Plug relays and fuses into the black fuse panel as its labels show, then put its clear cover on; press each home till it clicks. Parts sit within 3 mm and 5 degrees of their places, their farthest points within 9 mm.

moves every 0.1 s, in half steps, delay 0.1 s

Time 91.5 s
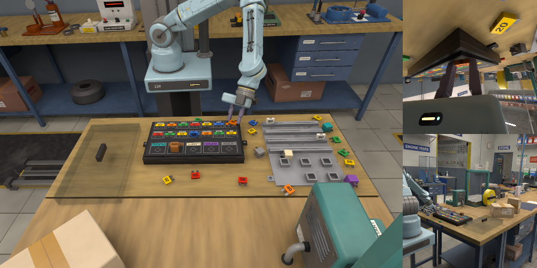C541 R526643430472582451586500450026e535545516

R500468502514462522500
R500490500525430543500
R500500498530414552500
R502500500530412554500
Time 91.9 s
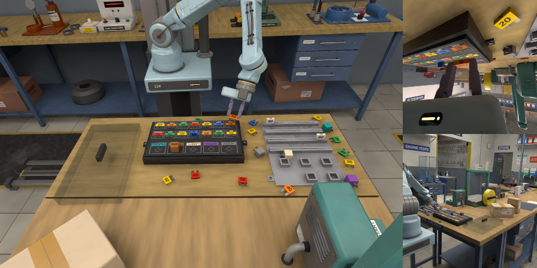C541 R526637430471582451596524485026e531539514

R500500500530412554500
R500502500530414552500
R500502500530414552500
R500500502532412554500
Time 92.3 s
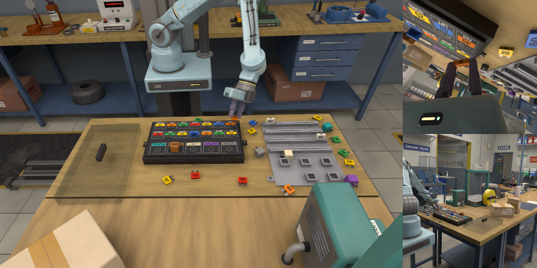C541 R526637430472582450566554552026e526536509

R500500502532412552500
R500500500530412552500
R500500500530414552500
R500500500530412554500
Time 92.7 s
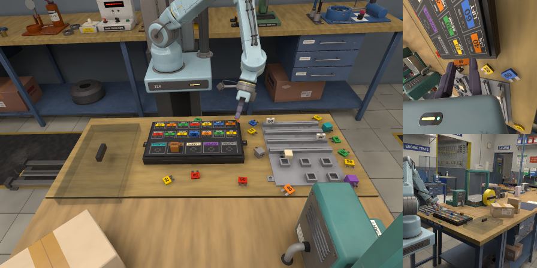C541 R526637430472582450495550586026e520532503

R500500498532410554500
R498500500531416548500
R490492497522440519500
R479486492516466486500
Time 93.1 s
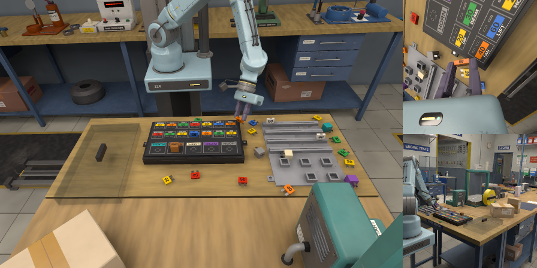C541 R526637430473583451430518569026e513529497

R464484482511476471500
R454490477509478471500
R454494479509478471500
R454496479507476471500
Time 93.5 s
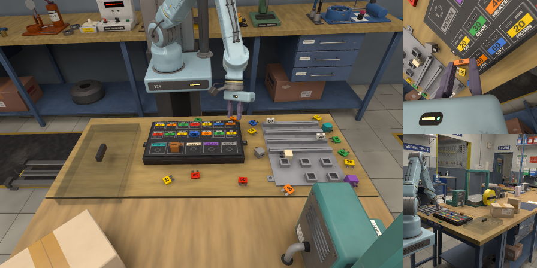C541 R518634426499589455422527556026e497521490

R456496479505474470500
R460496479501474474500
R460496481492472479500e458500477
R464498484486472484500e487504487
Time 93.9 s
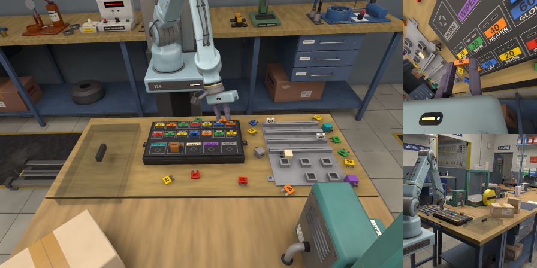C541 R508633421525588459419542540026e483519483

R468498484478476496500
R472500485475480507500
R475500485472484517500
R475500487472490521500
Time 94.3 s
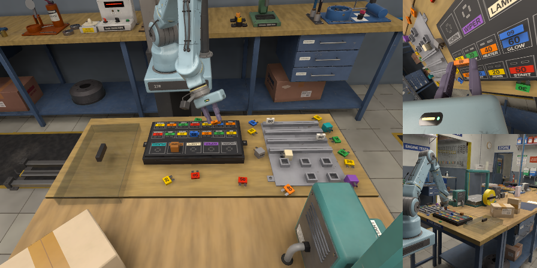C541 R501633418533580450414547518026e490521484

R479500490471494525500
R481500490473496527500
R485502492475498529500
R487504494475500529500
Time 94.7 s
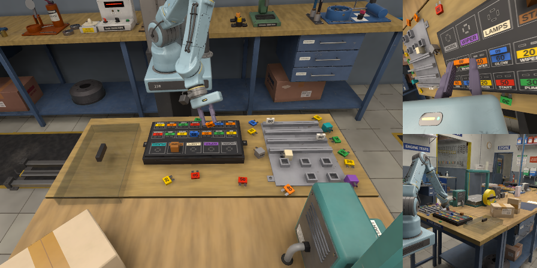C541 R497633416521573436405532505026e506528490

R491502495475500529500
R491504495477502530500
R494510497477502530500
R498514500479502528500
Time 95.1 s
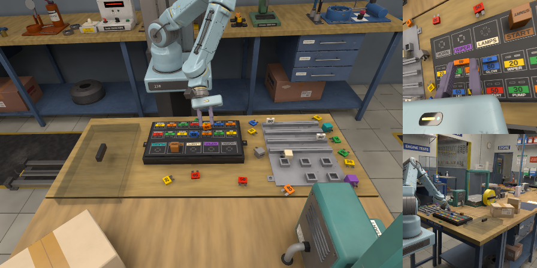C541 R494634415506564423401511502026e525542498

R500516500486502519500
R500516500
hold
hold
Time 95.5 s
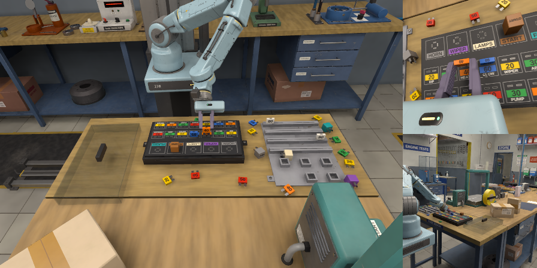C541 R494637415498557418400500502026e533551502

hold
hold
hold
R500500500500498500500
hold
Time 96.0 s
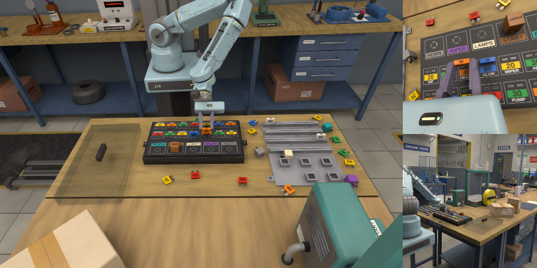C541 R494637415499557418400500502026e533551501

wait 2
R500502500
R500504500
R500506500
R500508500
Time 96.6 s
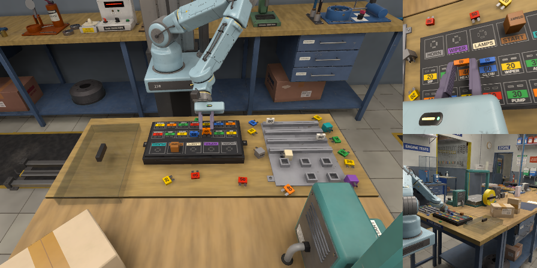C541 R494638415499557418400500501026e533552501

R500510500
R500510500
R500512500502500500500
R500512500
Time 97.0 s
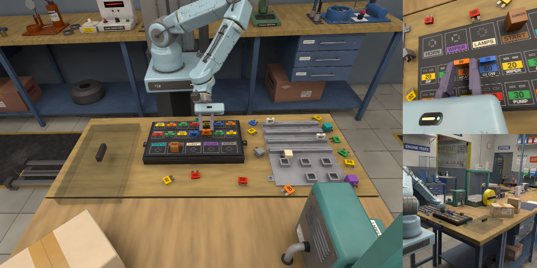C541 R494639415499557418400501501026e533553500

R500516500
R500516500
R500518500
R500522500
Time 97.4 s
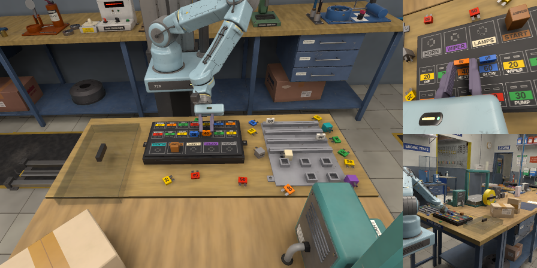C541 R494640415500556417400501501026e534555500

R500524498
hold
R500502500502500500500
hold
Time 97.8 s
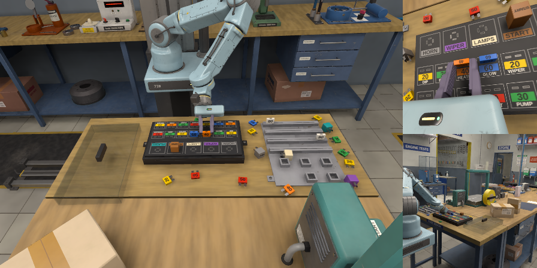C541 R494641415500556417400501501026e534556500

hold
hold
hold
hold
R498502500504498502510
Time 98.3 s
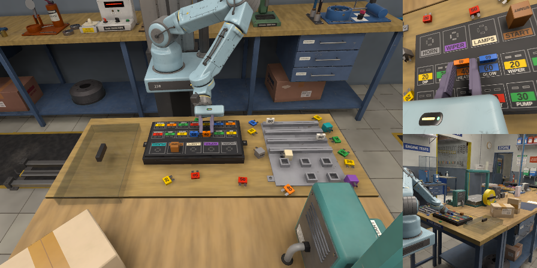C541 R494641415500557418400501501026e534556500

R498502500504498502503
hold
hold
hold
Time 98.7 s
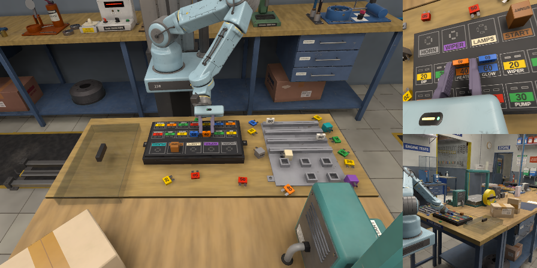C541 R494642415500558418400500501029e533555499

R500478500
R500458500502502498500
R506462505511508493500
R515480510519516488505
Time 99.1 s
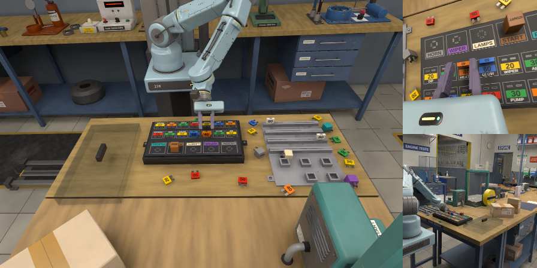C541 R495635415499561421400503503029e530546501

R528492515524520485500
R538498522526520483500
R542502525528520483500
R539504527528520483500
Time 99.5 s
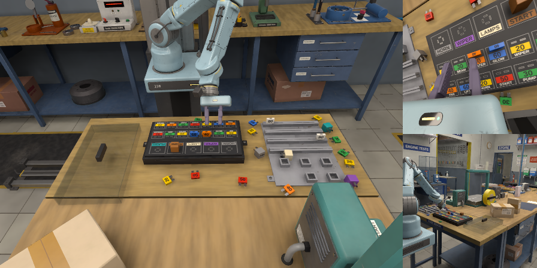C541 R502634419496575434403512519034e520533502

R541504527528520483500
R541504527528520483500
R540506525528520483500
R540506525528520483500
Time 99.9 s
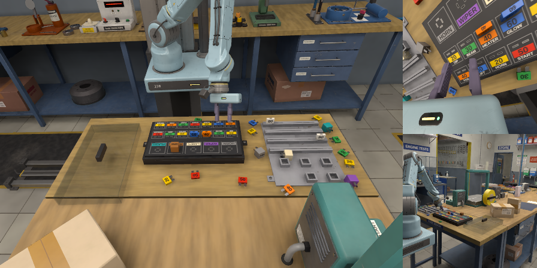C541 R511635425498588452409519537034e507524496

R542506525528518483500
R542508525528518483500
R540508525528518483500
R541508527530518483500
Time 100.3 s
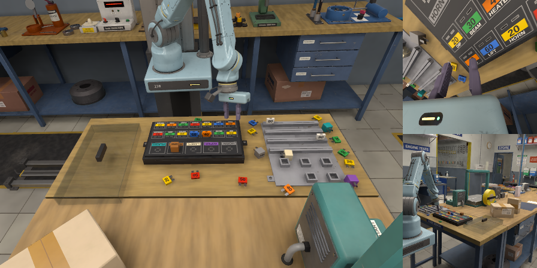C541 R520637431504596471418520554034e496522488

R541508527530516483500
R542510525530516483500e472514463
R540512525530516483500e478520463
R541514527532516485500
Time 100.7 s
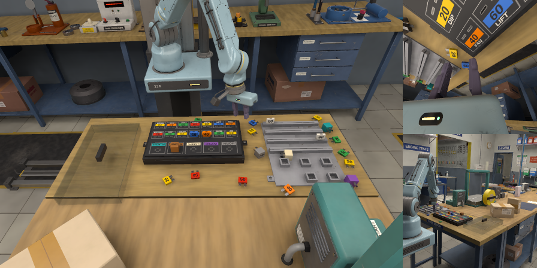C541 R529638437514599492428515567034e490525480

R540520525532516485500
R540528525532516485500
R528536517530514487500
R519536512527512489500
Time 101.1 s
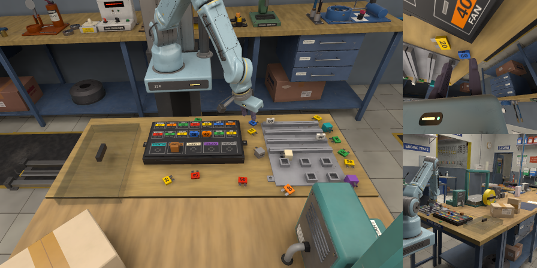C541 R537644441524596513437505578034e487533470

R509524505519508492500
R504508502506504497500
hold
hold
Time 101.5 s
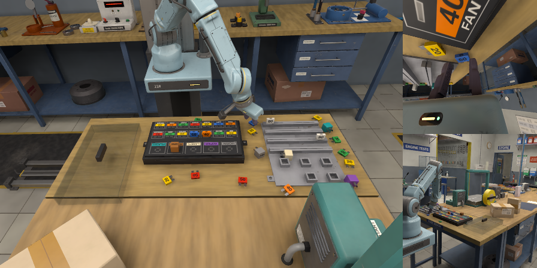C541 R539647442528594520441501580034e485537466

hold
hold
R502510502498500502500
R506520505496498502500
R508522505
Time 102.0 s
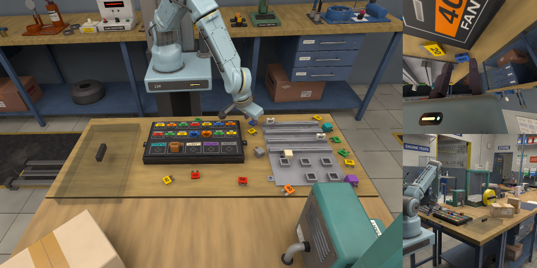C541 R539648443528594519440501580034e486538466

R506518503
R506514503
R504508502
R502504502
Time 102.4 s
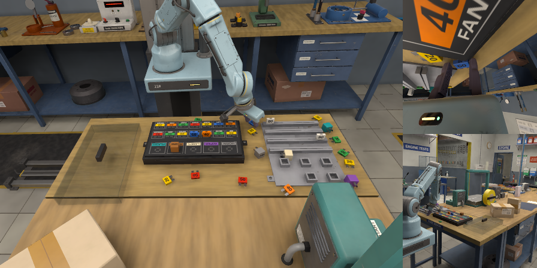C541 R540652443527594519440502580034e487540465

hold
hold
R500500500500500500482
hold
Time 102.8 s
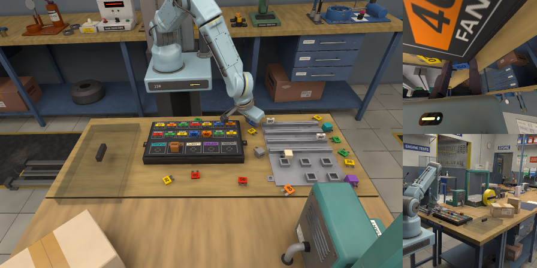C541 R540652443527594519440502580033e487540465

hold
hold
hold
hold
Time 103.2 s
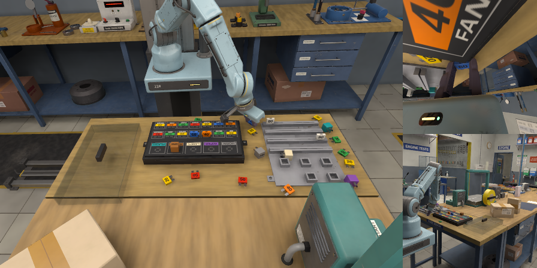C541 R540652443527594519440502580026e487540465

R500486500
R498472500
R492464497492498497500
R485462492483494492500
R473462487475492487500
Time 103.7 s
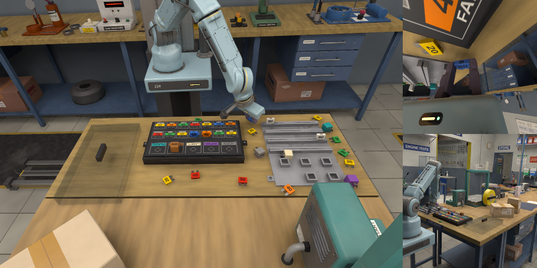C541 R539646443529595515439506579026e484534468

R464466484470490485500
R462472482468488484500
R464478482467488486500
R464484484467490490500
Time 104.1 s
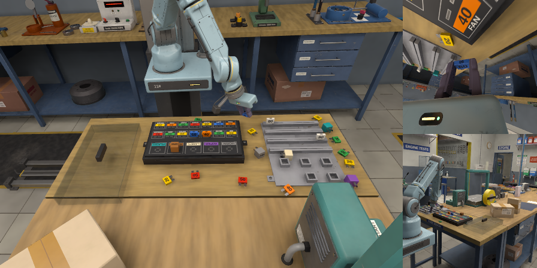C541 R532639439539592496435531569026e470527470

R466490484467490492500
R468494484464488494500
R468494484464490496500
R471494487464490500500
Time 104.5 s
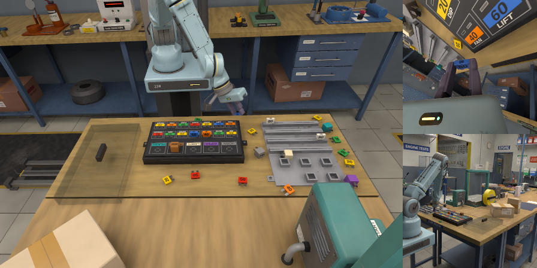C541 R525637436544587478432548555026e464525470

R473494487464490502500e497494506
R473496487463492506500e507494507
R471496487465494510500
R477496487466494512500
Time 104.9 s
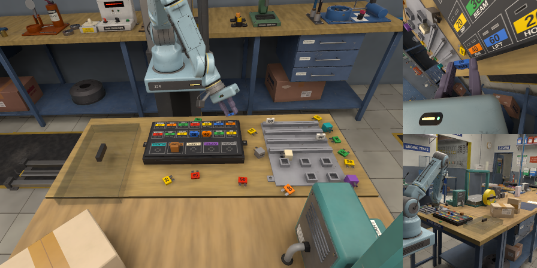C541 R517636433545578456428561533026e465522472

R479496488466494514500
R477496489468496519500
R479496492468498521500
R483496490469498523500
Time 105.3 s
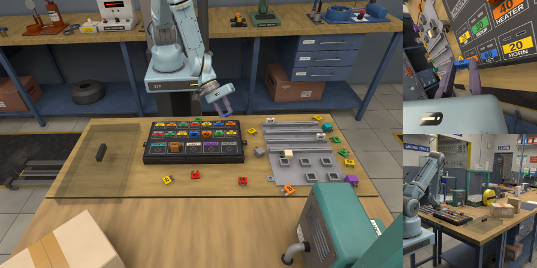C541 R513635430538569439419557515026e474522475

R483498492471500525500
R485496492471502525500e549510509
R487498494473502525500
R487500494475502527500
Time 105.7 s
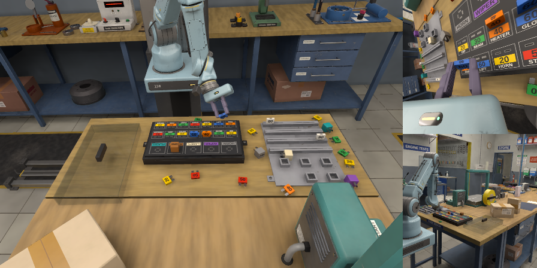C541 R509634429526560424410543504026e485524478

R491500495475502529500
R491500495475504529500
R492502495477504530500
R494502497477504530500
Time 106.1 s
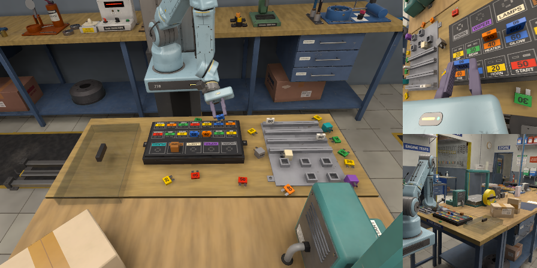C541 R507634428512549414403523499026e497529480

R494504497477506530500
R496508498481506526500e551538508
R500512500486504521500e540534502
R500510500
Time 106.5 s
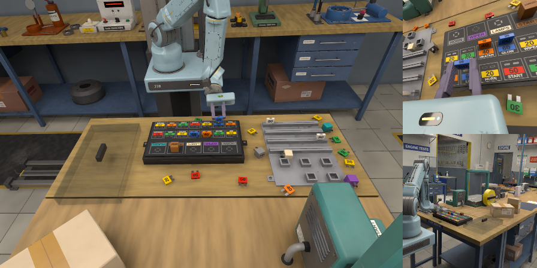C541 R506636427500536407400503501026e509537482

R500508500498500502500
hold
hold
hold
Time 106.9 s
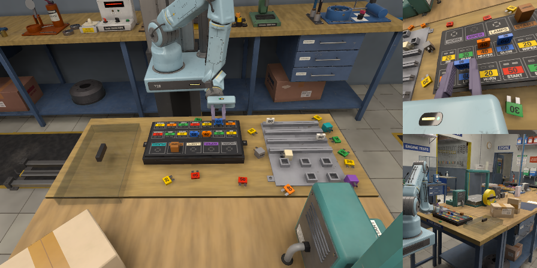C541 R506637427499534406400500501026e510539482

hold
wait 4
R500502500500502500500
R500506500
R500508500
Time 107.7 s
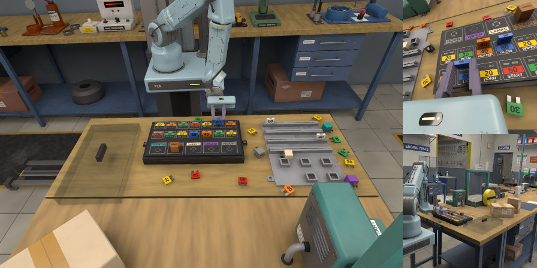C541 R506638427498534406400501502026e510539482

R500510500
R500510500
R500512500
R500514500
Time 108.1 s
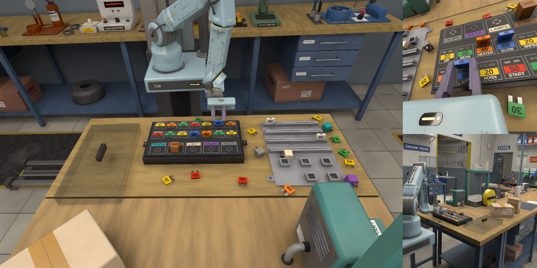C541 R506639427498534406400501502026e511541481

R500516498
R500516498
R500520498
R500522498
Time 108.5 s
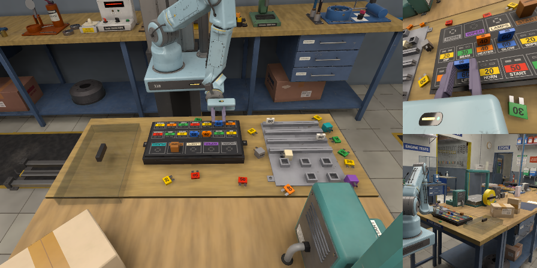C541 R506640427499533406400501502026e512543480

R500518498
R500516498
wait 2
R500510498
R500506498504500502510
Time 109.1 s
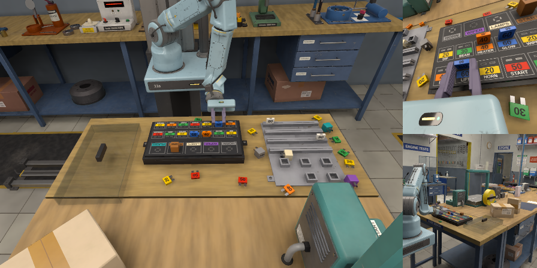C541 R506641427499532405400501502026e512543480

R498506498504500502503
hold
hold
hold
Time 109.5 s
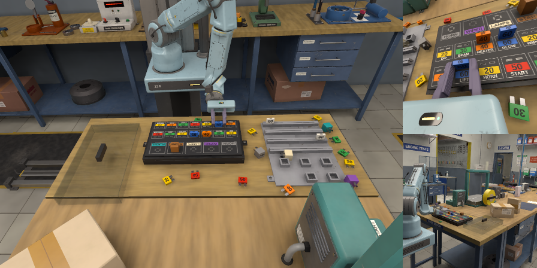C541 R505642427498534406400500502029e512543480

hold
R500476500
R500454500502500498500
R494458495507500493500e455446507
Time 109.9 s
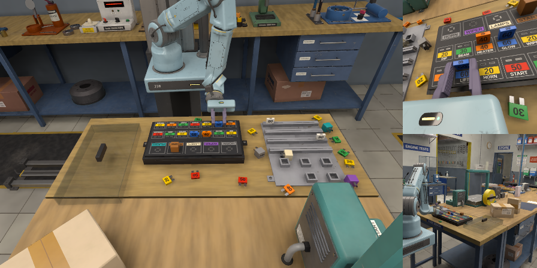C541 R506640427498534406400500502029e511541481

R487478487516500486505
R477490473523500478500
R472492467527500475500
R468494462529502475500
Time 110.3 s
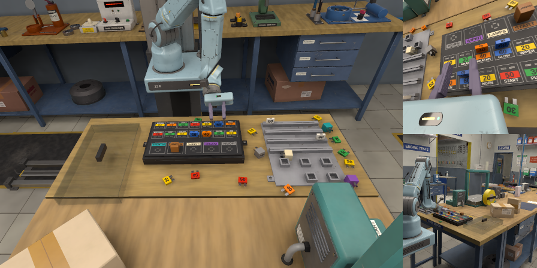C541 R503633424502544410401510502034e499530480

R468496462529502475500
R468496462529504475500
R470498462529504477500
R468498462531504477500
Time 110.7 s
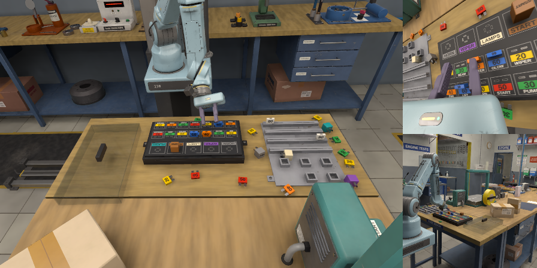C541 R495632414512562423405529509034e477522476

R468498462531506477500
R468498462531506477500
R470500462532508479500
R468500464532508481500
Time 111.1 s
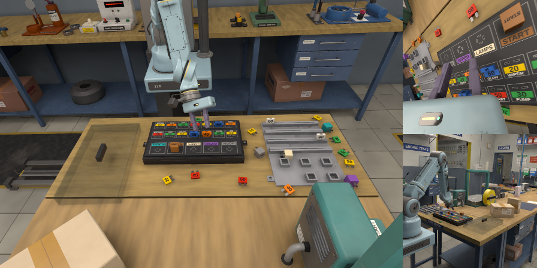C541 R488631406520576438411541521034e459522472

R470500464532508481500
R466500462532512483500
R468500462532512485500
R470500464534512486500
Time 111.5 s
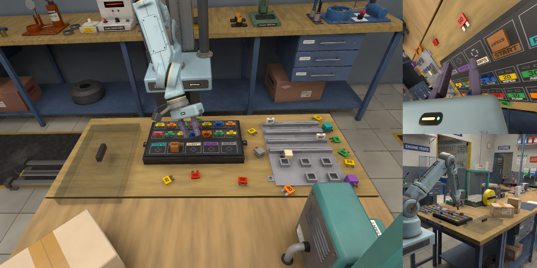C541 R481631398526586456419545538034e445526467

R468502464534514488500
R470504464533514490500
R470506462535514492500
R468516462535516494500
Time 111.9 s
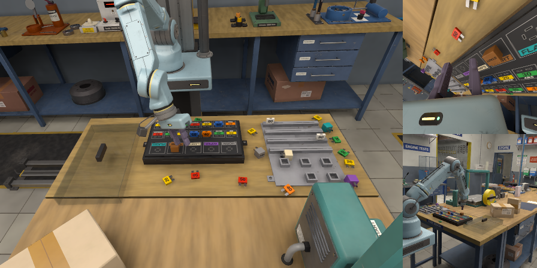C541 R474631390531592476428539557034e440535461

R470526462535516496500
R470532464534516498500
R468534464532518500500
R470532464532518504500
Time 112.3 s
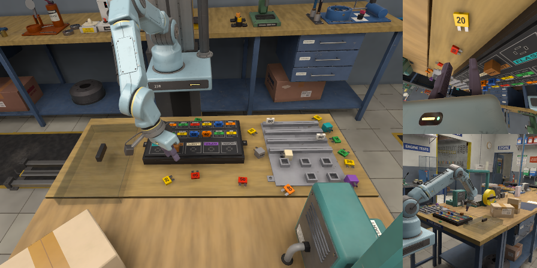C541 R467637381532595497437524574034e441550451

R472530465530516503500
R479534472528514503500
R484538480524512505500
R493526489514508504500
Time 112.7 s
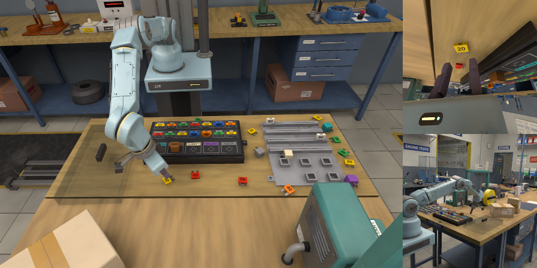C541 R461644374530594514446505584034e444572444

R498510498506504501500
hold
hold
R500500498
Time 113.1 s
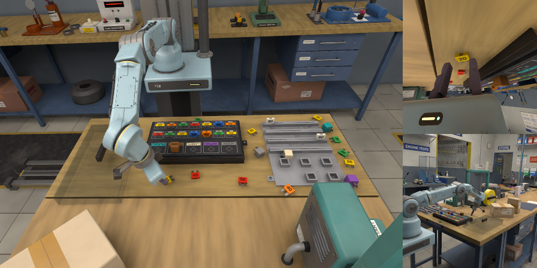C541 R461647374530594517448501585034e444575443

hold
hold
R504510502500498500500
R508520505
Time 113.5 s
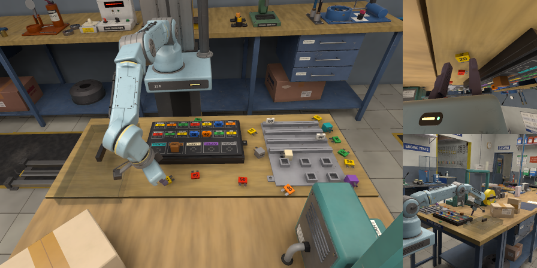C541 R461647374530594517448501585034e444576443

R509522505
R508516505
R506512505
R504508500
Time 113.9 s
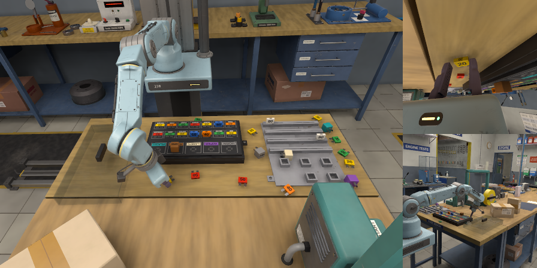C541 R463651375530594518447501585034e445576443

R502504500
hold
hold
R500500500500500500482
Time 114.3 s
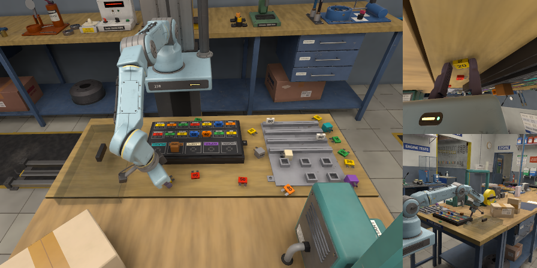C541 R463652375530594518447501585034e445577442

hold
hold
hold
hold
